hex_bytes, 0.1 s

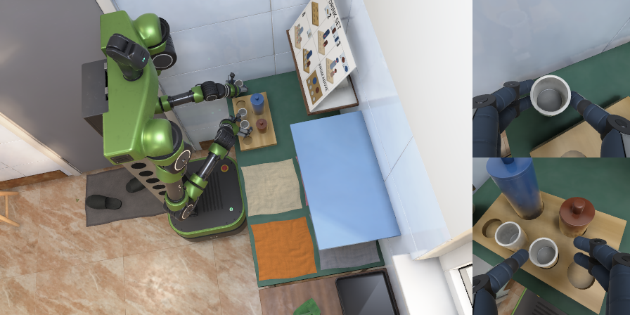R -192 1737 905, 49 75 44, 65 2 -76, 57, tips 0 -38 145, 12 36 146, -12 36 146. L -219 1767 1152, 25 71 66, 94 0 -35, 39, tips 0 28 145, 12 -28 146, -12 -28 146. Base. Camera 1825, -12 91 39, 99 13 0

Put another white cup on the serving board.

81D8EB7D379081687088A8007EE80080080E80080080E7FF8118097C07EB7FF814CF3800800800800800800800800800800800800
